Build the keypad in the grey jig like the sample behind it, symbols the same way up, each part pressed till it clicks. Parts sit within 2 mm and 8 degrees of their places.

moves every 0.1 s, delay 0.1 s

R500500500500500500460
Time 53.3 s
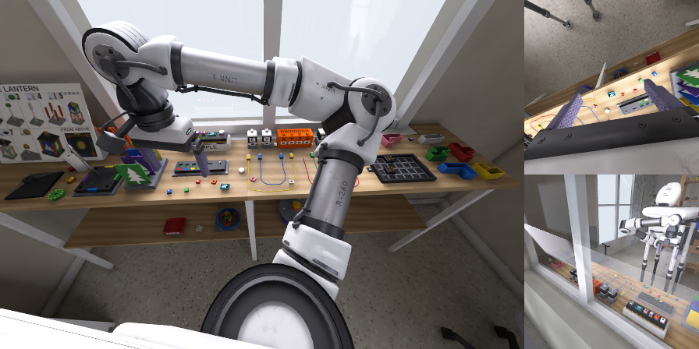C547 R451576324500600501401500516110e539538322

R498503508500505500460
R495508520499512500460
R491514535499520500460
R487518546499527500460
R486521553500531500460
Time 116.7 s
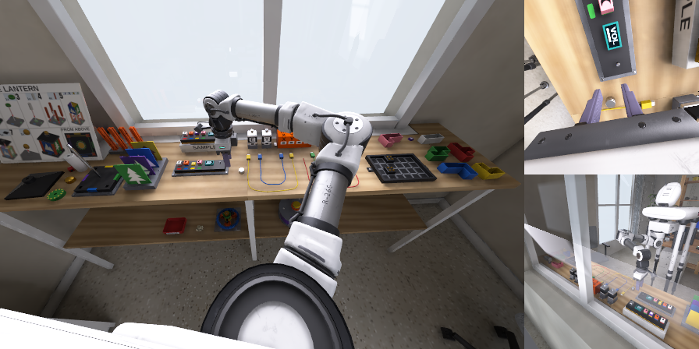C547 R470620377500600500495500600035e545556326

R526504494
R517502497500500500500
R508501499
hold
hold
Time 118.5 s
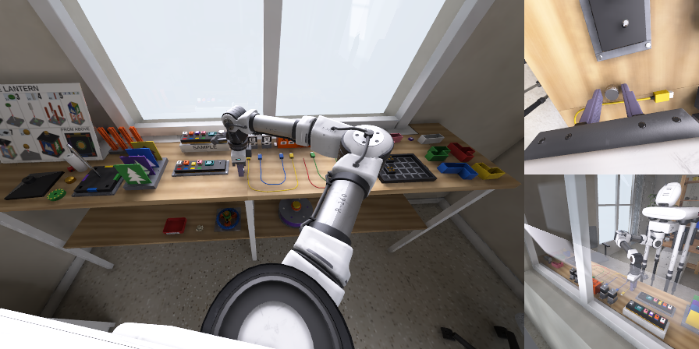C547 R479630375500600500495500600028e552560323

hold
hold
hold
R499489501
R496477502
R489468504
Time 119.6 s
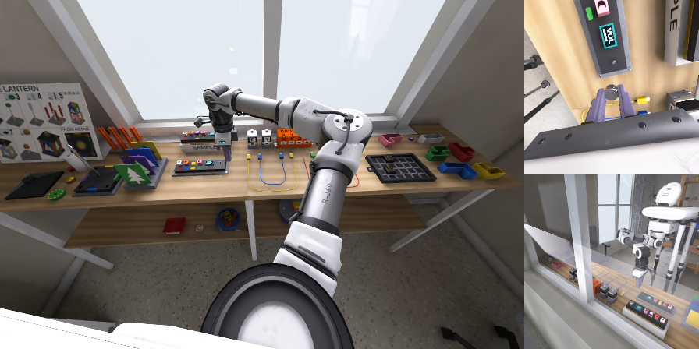C547 R464615381500600500495500600022e538554330

R486508506
R493508503
R497507502
R498506501
R499504500
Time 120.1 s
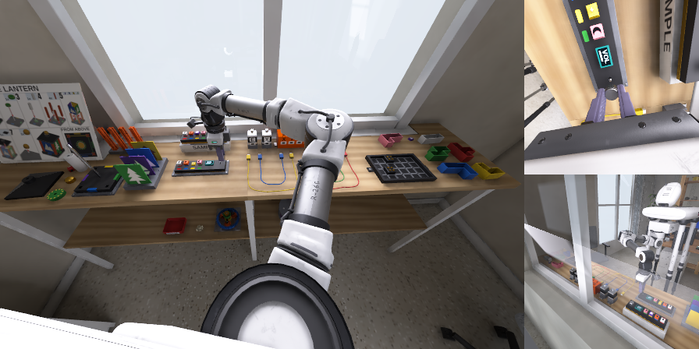C547 R459619383500600500495500600022e534556332

hold
hold
hold
R494502499
R489505499
R491506499
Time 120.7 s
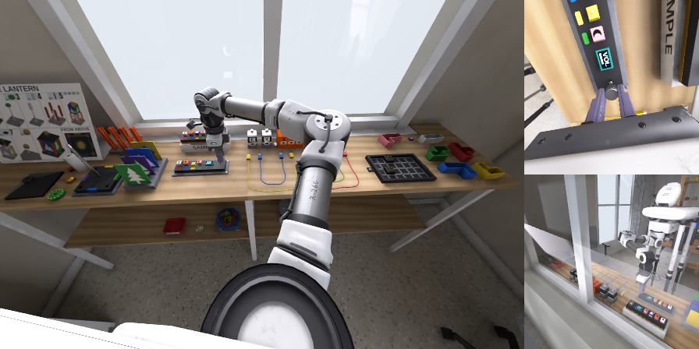C547 R458620383500600500495500600022e533557332

R497505500
R500504500
R500504500
R500505500
R500506500
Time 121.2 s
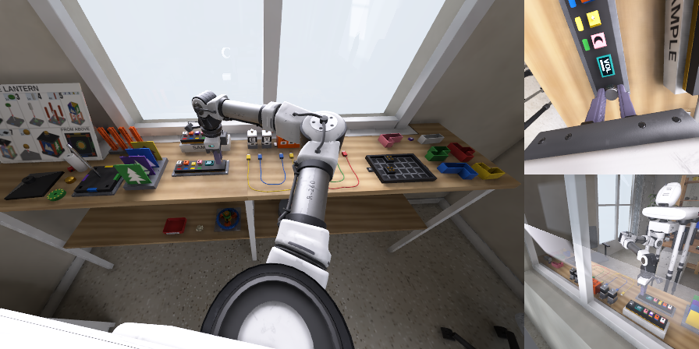C547 R456622383500600500495500600022e532558333

R500508500
R500508500
R500510500
R500514500
R500515500
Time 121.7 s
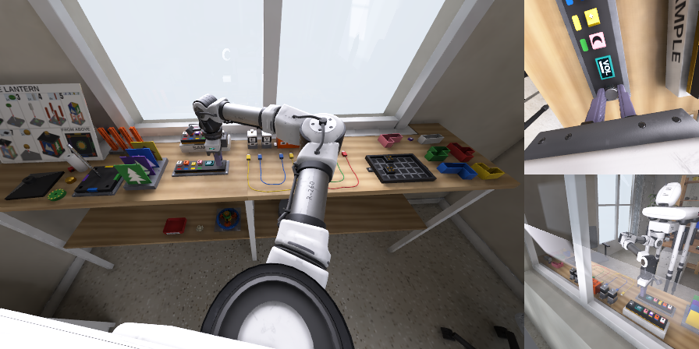C547 R456625383500600501495499600022e532560334

hold
hold
hold
R500506500
R500501500499500500513
R500499500
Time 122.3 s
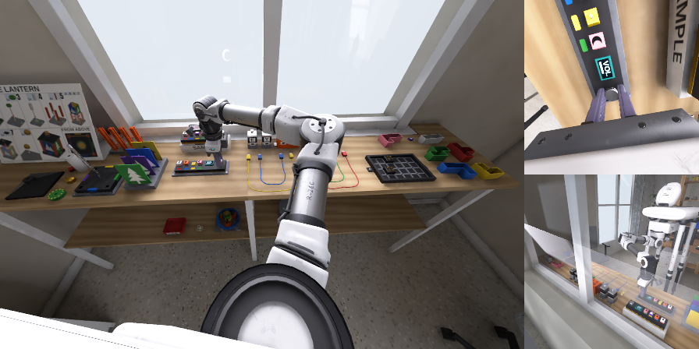C547 R456625383500600500495500600022e532559333

hold
hold
hold
hold
R501499500
R504492499
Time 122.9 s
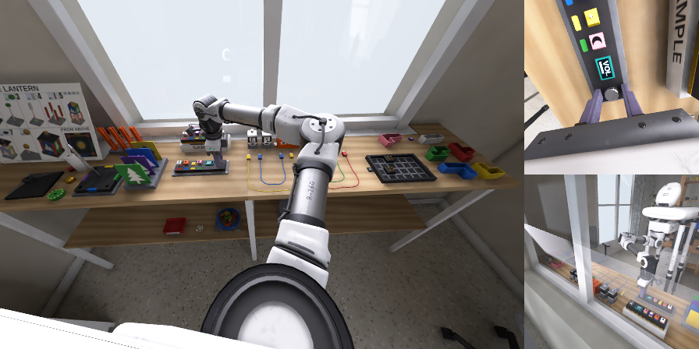C547 R456625383500600500495500600035e532559333

R509484499500500500494
R522478497
R536477496
R547480494
R552485493
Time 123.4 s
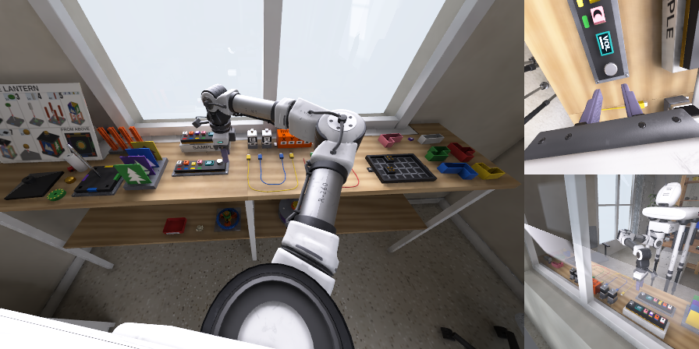C547 R467616381500600500495500600030e539555329

R554490493
R555492493
R555495492
R555496492
R555498493
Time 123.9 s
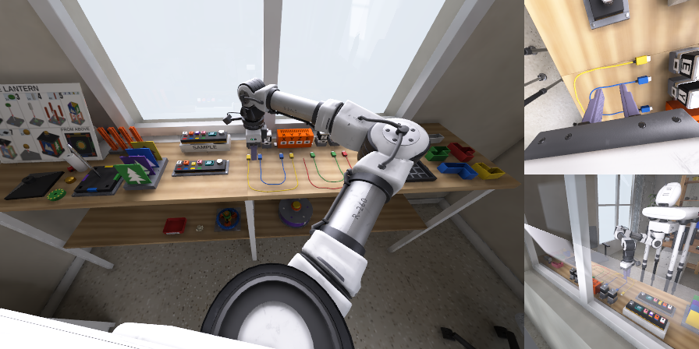C547 R498611377500600500495500600029e562552313

R555499493
R556499493
R556499493
R555500493
R555501493
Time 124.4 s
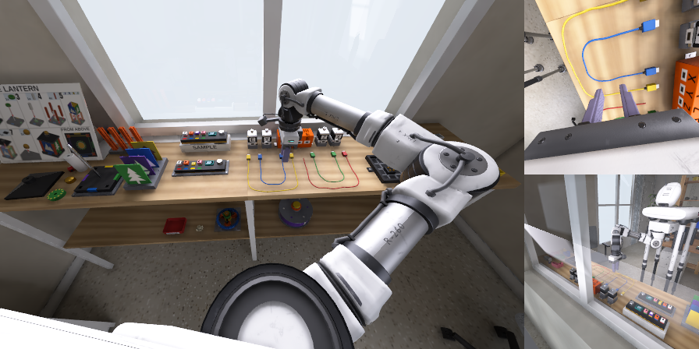C547 R526610373500600500495500600029e575554297

R555502493
R556502493501500500500
R555502493
R555501493
R555501493
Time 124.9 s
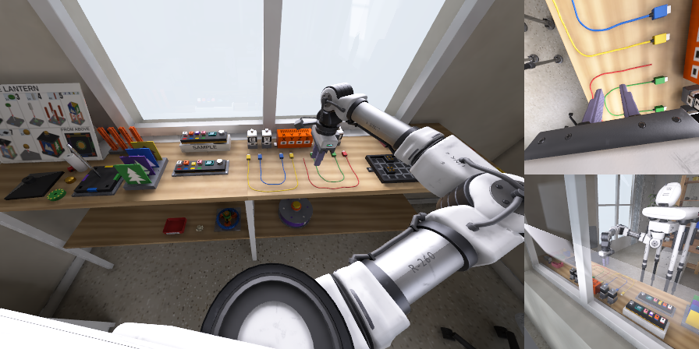C547 R554611370500600500495500600029e583556284

R556502493
R556502493
R555502493
R555501494
R555501494
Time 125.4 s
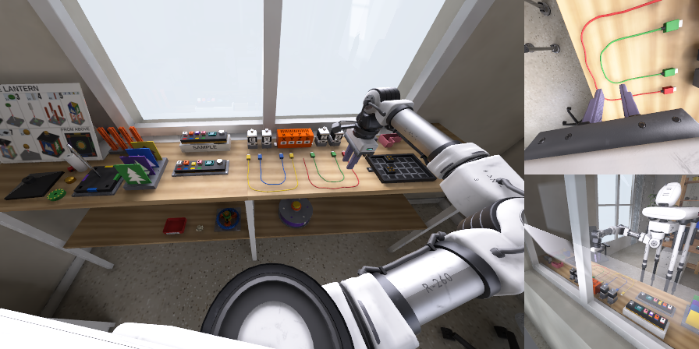C547 R583612366500600500495500600029e587559276

R555501493
R554502493
R550502494
R544502495
R532501496
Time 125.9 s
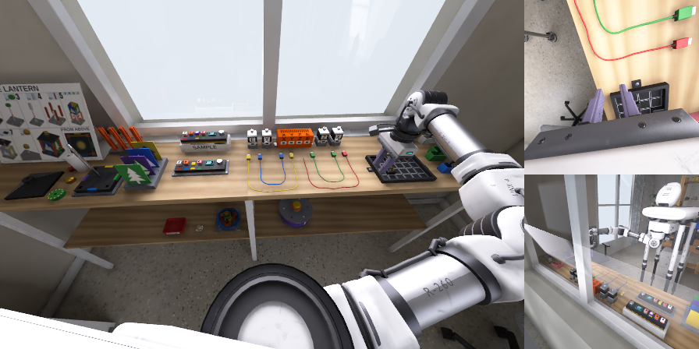C547 R609613362499600499495501600029e587561275

R521500498
R510500499
hold
hold
hold
B502499500
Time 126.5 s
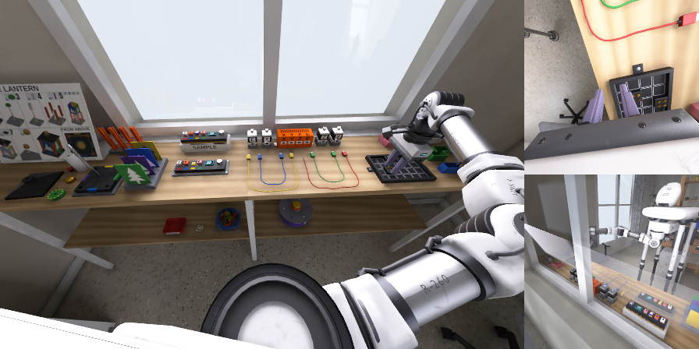C547 R615613362500600499495501600029e587562276

B507494500
B514488500
R501501501 B522481500
B530475500
B536470500
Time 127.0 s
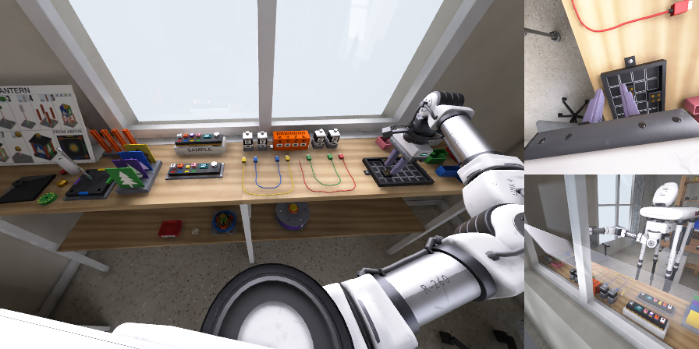C547 R615613362500600500495500600029e587562276

B542466500
B546462500
B549459500
B551457500
B552456500
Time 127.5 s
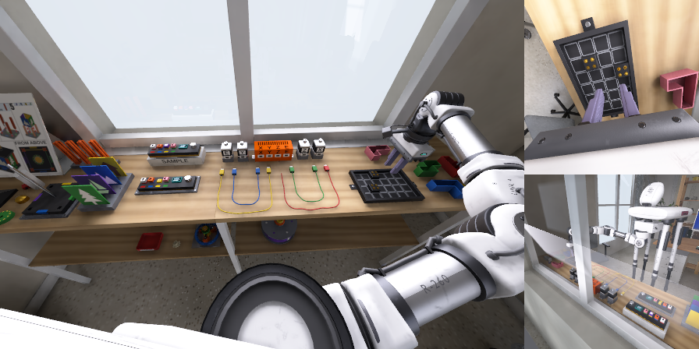C547 R615613362500600499495501600029e587562276

B552456500
B551457500
B548460500
B544463500
B539467500
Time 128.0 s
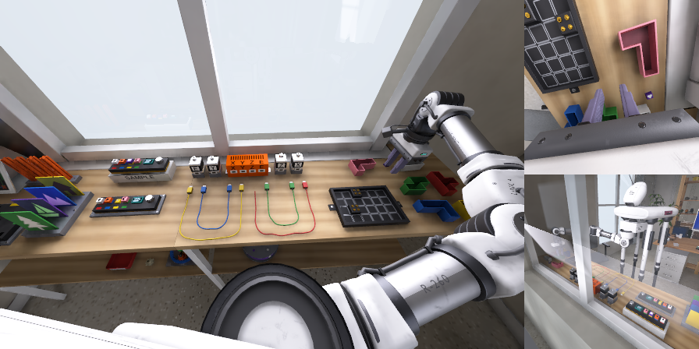C547 R615613362500600499495501600029e587562276

R500499500501500500500 B534472500
B527478500
B520484500
R499499499 B512490500
hold
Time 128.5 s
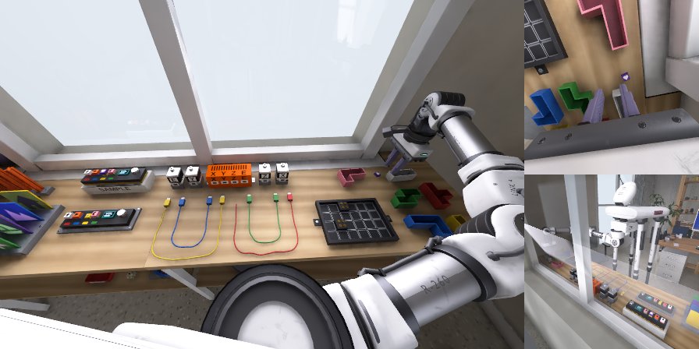C547 R615613362500600500495500600029e587562276

hold
hold
hold
hold
R500500499500511500497
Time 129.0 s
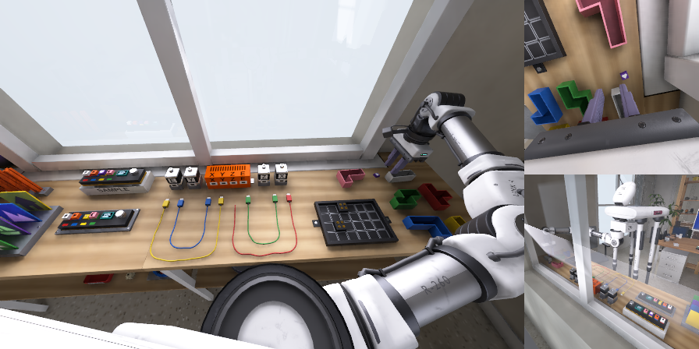C547 R615613362500600500495500600029e587562276

R500500498500523500497
R500500498499535500500
R500500498499541501500
R500500498499545501500
R500500497499546500500
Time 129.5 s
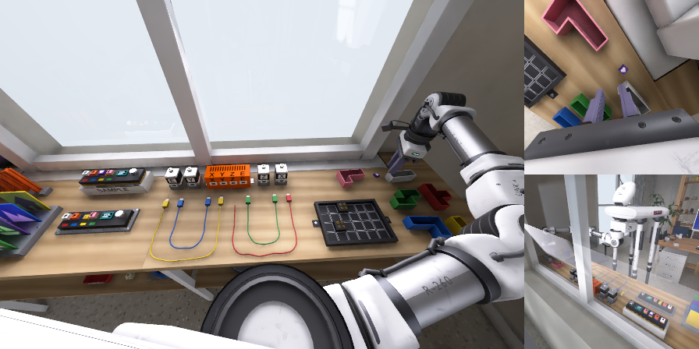C547 R615613361499600500552500586026e587561275

R500500498499546500500
R500500499500546500500
R500500499500546500500
R500500499500546500500
R500500499499547501500
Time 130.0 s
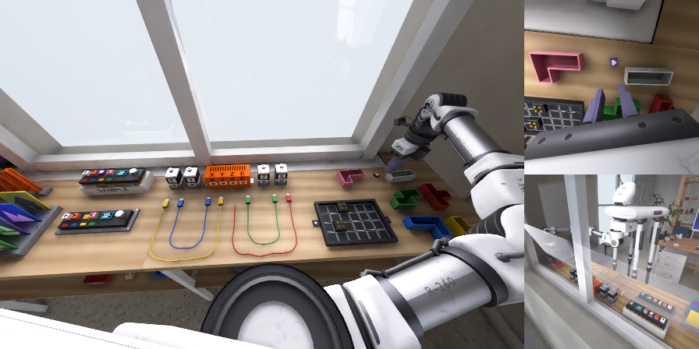C547 R615613360500600500598500521026e587558274

R500500500499547501500
R500500501499546500500
R500500501499546500500
R500500502500546500500
R500500503500546500500
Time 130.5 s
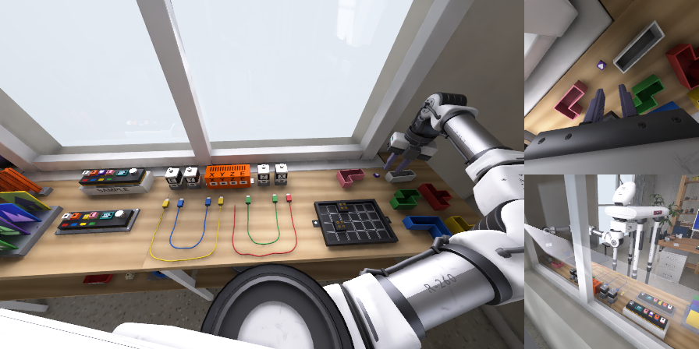C547 R615613360500600500582500443026e586556274

R499501505499546500500
R499502507499546501500
R499505509499546501500
R500506509499547500500
R499506510499546500500
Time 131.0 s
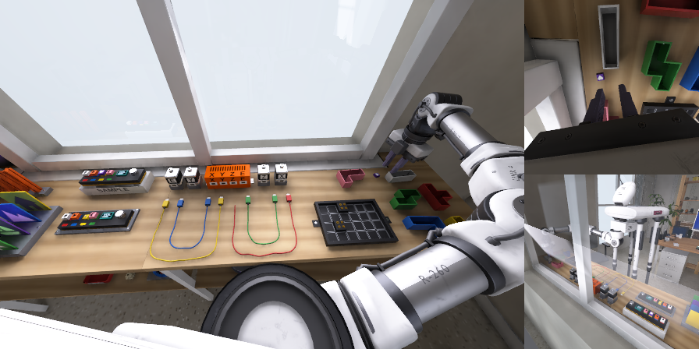C547 R615615364499600500515500401026e585555279

R499507509500546500500
R499508508500546500500
R500508508499546500500
R500507507499546500500
R499506506499546500500
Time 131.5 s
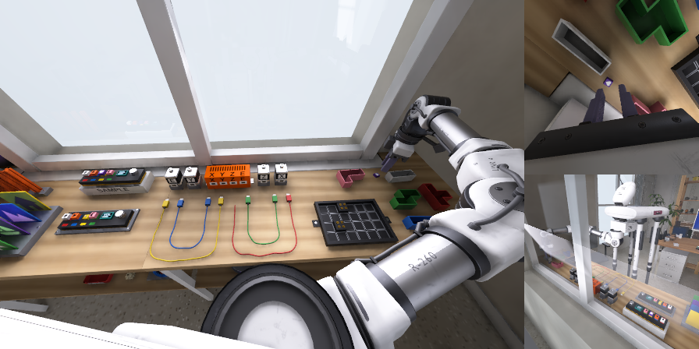C547 R614618368500600500439500421026e583555283

R499505504500542500500
R500503503500536500500
R500502502500527501500
R500500501500518501500
R500500500500509500500
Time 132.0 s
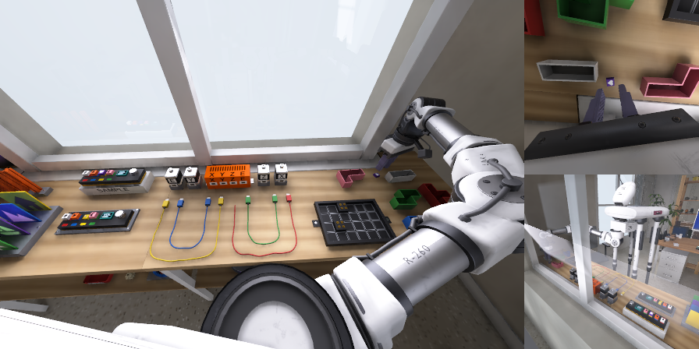C547 R614620369499600500406500467026e582554285

hold
hold
hold
R501517501
R501533501
R501534500
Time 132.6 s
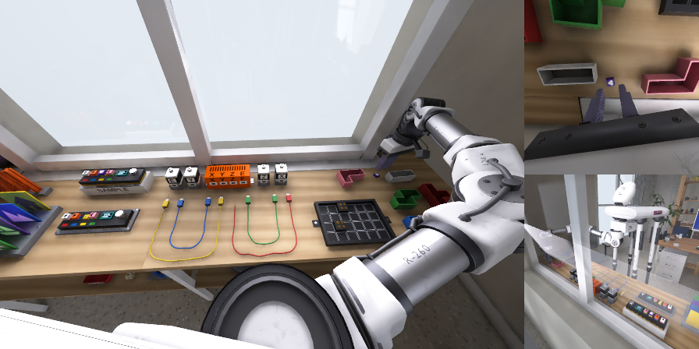C547 R615624370500600500405500469026e583557286

R500520500
R500508500
hold
hold
R500501500500500500474
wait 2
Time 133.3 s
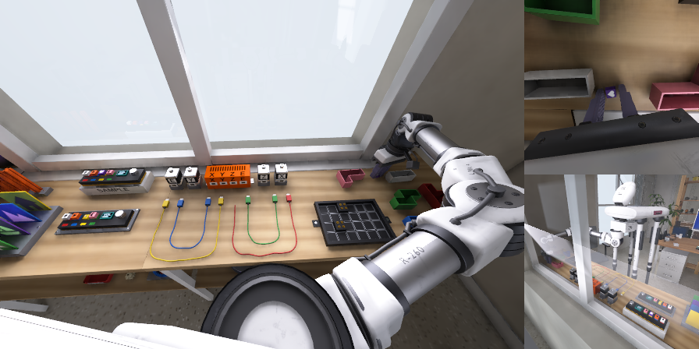C547 R614631370500600500405500469026e583560285

hold
hold
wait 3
R496487500500498500500
R490474498500495500500e500487493
R477463495500488500500e501481487
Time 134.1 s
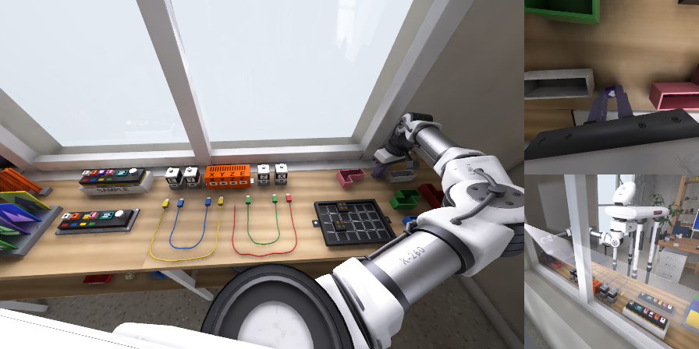C547 R614630369500600500405500468017e583559285

R463464492500482500500e500475482
R453469491500477500500e499474480
R447476489499474500500e499479481
R444482488499472501500e503494483
R443486489500471501500e504499486
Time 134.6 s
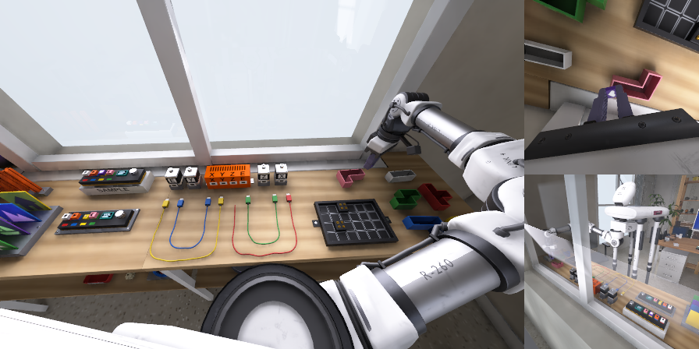C547 R595614366501600500420501440017e583547276

R443490489500470501500e503500490
R442491488500470500500e504506495
R442493488500471500500e504509498
R442495489500471501500
R442496489500470501500
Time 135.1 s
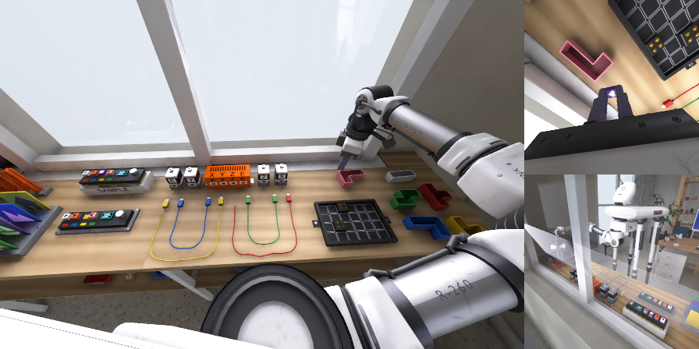C547 R566608360501600500460501408017e585549271

R442497489500470501500
R442498488500471500500
R442499488499471500500
R442500488499471500500
R442500489500471501500
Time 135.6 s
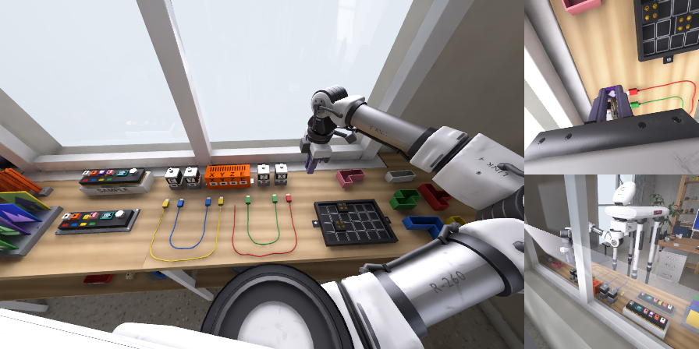C547 R533607354500600500517500401017e582548279

R443500489500471501500e490504527
R443501489500471501500e487505531
R443502489500471500500e484504534
R442502489500471500500
R442502489500471500500
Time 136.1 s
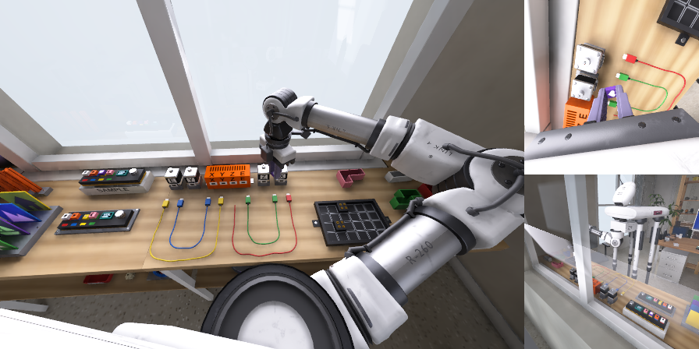C547 R507607349500600500559500420017e577548292

R442502489500471501500
R443503489500471501500
R443503489500471501500
R443503489500470501500
R442503489500471501500
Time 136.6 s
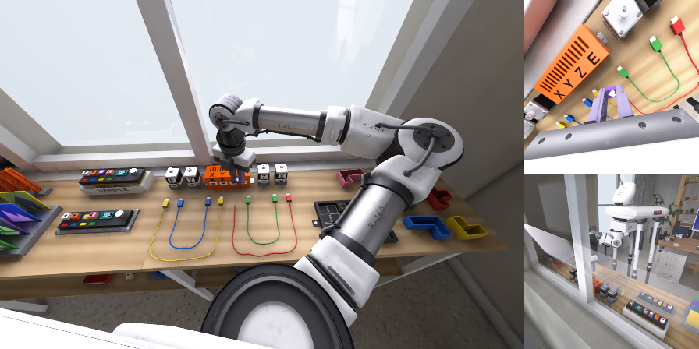C547 R474608343500600500594500465017e558549315

R443503489500471500500e454507536
R443503489500471500500
R443503489500471501500
R442504489501471501500
R442504489501471501500
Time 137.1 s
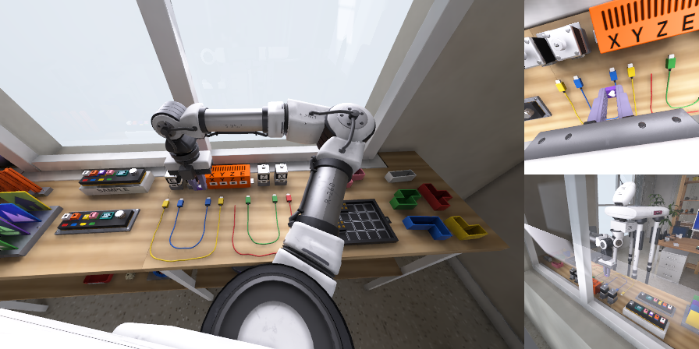C547 R444610337500600499599500516017e532552331

R442504489500471501500
R442503490500471501500
R442503490500471501500
R442504489500471501500
R443505489500471501500
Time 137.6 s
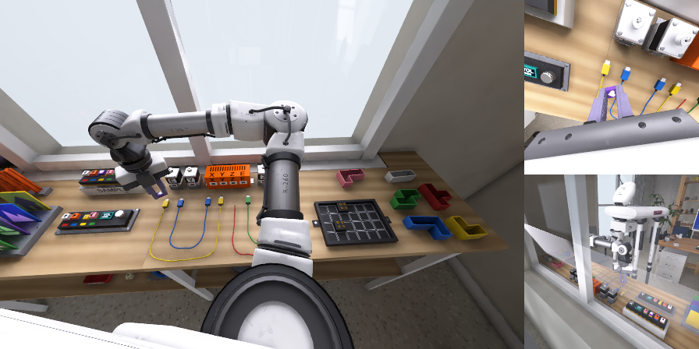C547 R415612332500600500577500563017e502555338

R443505489501471501500e442503496
R443505489501471501500
R442505489500471501500
R442507490500471501500
R442508490500471501500
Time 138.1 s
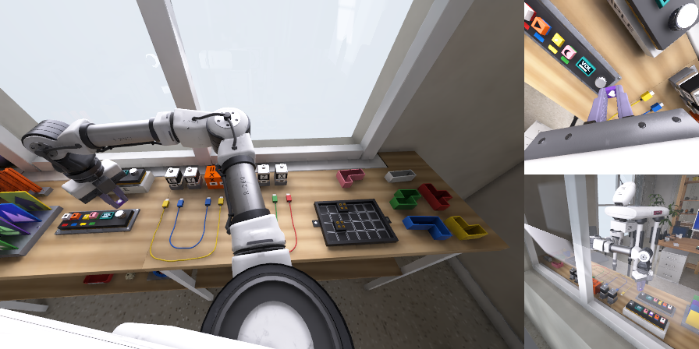C547 R385615326501600499536500593017e472559333

R444508490501472501500
R454509492501477501500
R467510495500483501500
R482507499500491501500
R493504500
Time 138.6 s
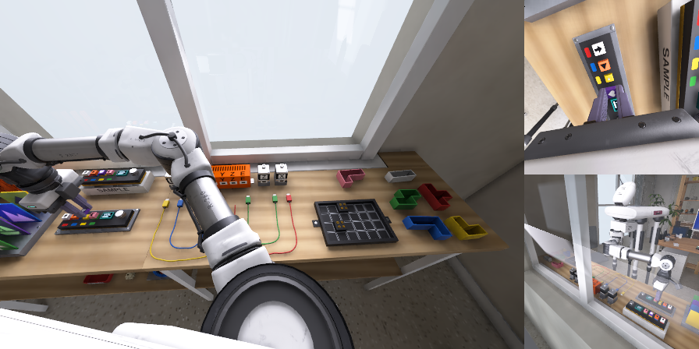C547 R362619321500600500496500600017e452564324

hold
R500501500
R500500501500500500500
R500500500
R500500500
R498505499
